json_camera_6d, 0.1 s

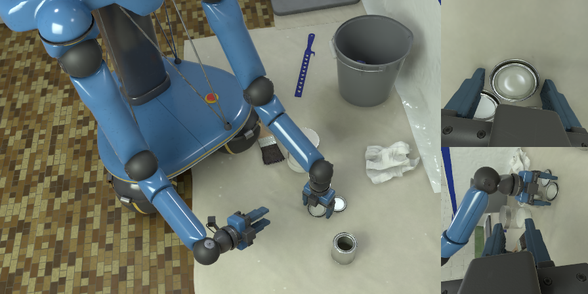R 129 207 1518, 75 -35 56, 13 91 39, 30. L 337 209 1762, 11 60 80, -78 -45 44, 80. Camera 1576, -11 -60 -80
{"right": {"position": [0.129, 0.207, 1.518], "rotation": [0.651, 0.220, -0.727, 0.128, 0.912, 0.391], "gripper": 0.030}, "left": {"position": [0.337, 0.209, 1.762], "rotation": [-0.619, 0.667, -0.414, -0.778, -0.448, 0.441], "gripper": 0.080}}

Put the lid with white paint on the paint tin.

{"right": {"position": [0.129, 0.208, 1.518], "rotation": [0.651, 0.221, -0.726, 0.128, 0.911, 0.391], "gripper": 0.030}, "left": {"position": [0.337, 0.211, 1.765], "rotation": [-0.619, 0.667, -0.414, -0.778, -0.449, 0.440], "gripper": 0.080}}
